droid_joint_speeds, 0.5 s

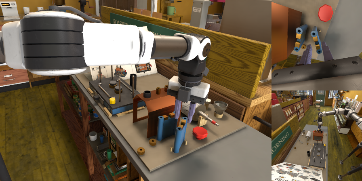R joints 53 102 -102 86 -76 79 -15, 803 -108 131, 0 1 -100, 72 -70 -1, 30. Torso joints 663. Base. Camera 523 -588 494, 22 86 -46, 97 -24 2

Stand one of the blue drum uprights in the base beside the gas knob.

[-0.02, -0.06, -0.06, 0.00, -0.07, -0.06, -0.01, 0.73, 0.000, 0.000, 0.000, 0.000]
